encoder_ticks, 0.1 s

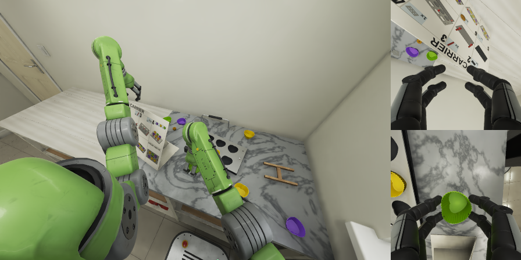R joints -46 1 81 28 125 141 0, 410 149 95, 0 1 -100, -99 14 0, 47, tips 18 -32 146, 18 31 146, -18 31 146, -18 -31 146. L joints 38 40 69 22 56 -143 -44, 555 564 324, 27 21 -94, -47 88 6, 38, tips 18 27 146, 18 -27 147, -18 -26 146, -18 26 146. Torso joints 706. Base. Head 21 46. Camera 109 32 695, 65 25 -72, 36 -93 0
1522,2060,2970,2367,3475,3655,2045,47,18,-32,146,18,31,146,-18,31,146,-18,-31,146,2476,2499,2832,2301,2689,419,1549,38,18,27,146,18,-27,147,-18,-26,146,-18,26,146,706,0,0,2048,2286,2568

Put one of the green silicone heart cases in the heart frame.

1610,2011,3015,2369,3468,3657,1965,45,18,-31,146,18,30,147,-18,31,147,-18,-30,147,2477,2499,2832,2302,2689,420,1548,38,18,27,146,18,-27,146,-18,-27,146,-18,27,146,706,0,0,2048,2286,2568
